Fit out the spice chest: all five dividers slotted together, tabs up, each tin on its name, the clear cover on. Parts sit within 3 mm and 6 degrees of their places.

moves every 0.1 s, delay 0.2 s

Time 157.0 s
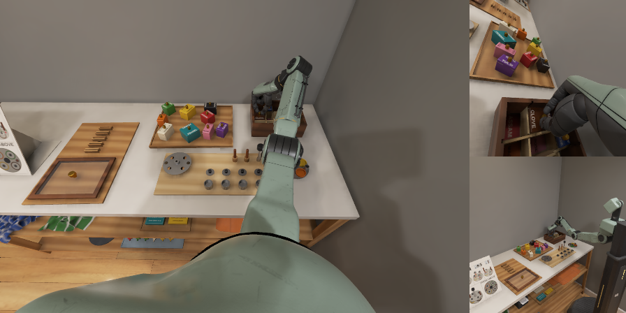C552 R532636425500600503420499560001t519542648i521571649m508553582r487544577e535602330 E520552

R484467506501501500500m500499504r500503502
R468470512501502499500m500499504r500504502
R454483518502503497500m500500503
R445497522503503497500m500500503
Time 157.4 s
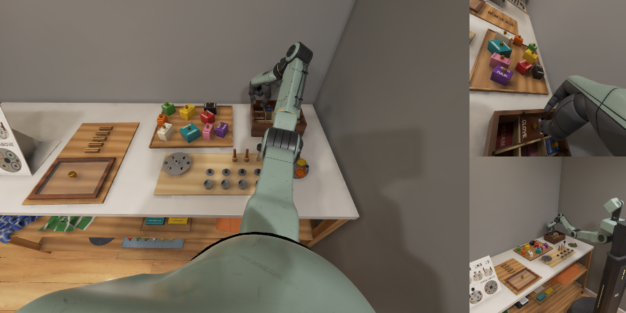C552 R525623428501600504421499561011t519534649i521578650m508552586r487547579e531596334 E520552

R442502523503503497500
R442502523504504497500r500500501
R442502523504504497500
R442504523504504497500m500501501
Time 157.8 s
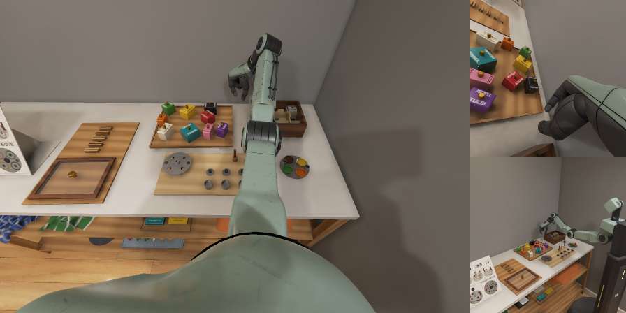C552 R501623438506600508424500565012t519534649i521578650m508552589r487548579e516594337 E520552

R446506522504504497500
R453512519503503498500
R470518513503502499500
R487523506
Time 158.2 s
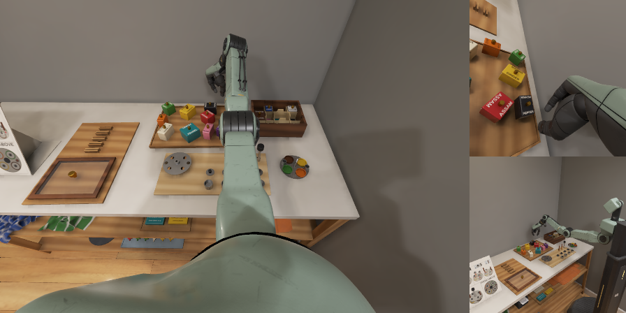C552 R478626447511599511428501569013t519534649i521579650m508553590r487548580e501585340 E520552

R498518502
hold
hold
hold
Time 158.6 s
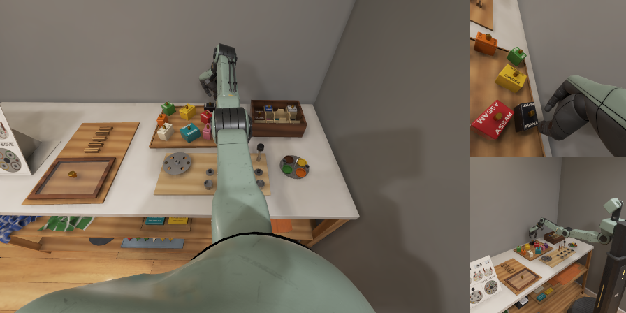C552 R474633449512599512428500570013t519534649i521579650m508553590r487548580e498586339 E520552

R495506495500500499500t500504500i500496500
R490512490500501499500t500506500i500494500
R490514490i500494500
R494511493t500505500i501494500
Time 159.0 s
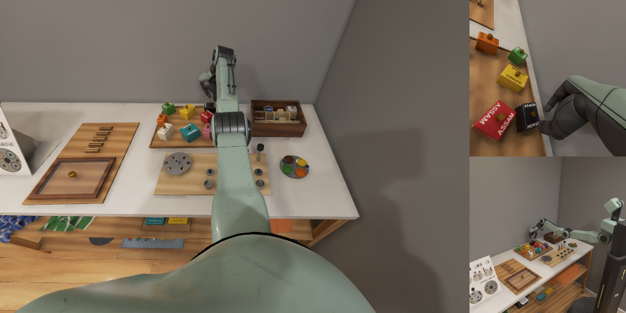C552 R472635447512598512429500570008t519537649i521575650m508553590r487548580e497593338 E520552

R498507496t500505500i501494500
R500503499t500505500i501494500
R500502500t500503499i500496499
Rt501509497i502490496m500500497r500501497
